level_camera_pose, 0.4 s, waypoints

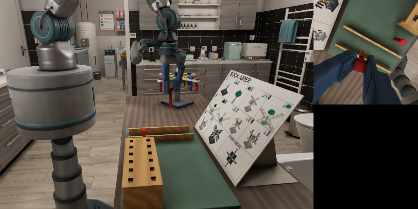R 43 202 795, 0 100 -1, -95 0 -31, 18. Base. Camera 413, 0 31 95, 100 1 0
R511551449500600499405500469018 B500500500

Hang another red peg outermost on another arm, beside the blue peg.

R509540484499600500409499459000
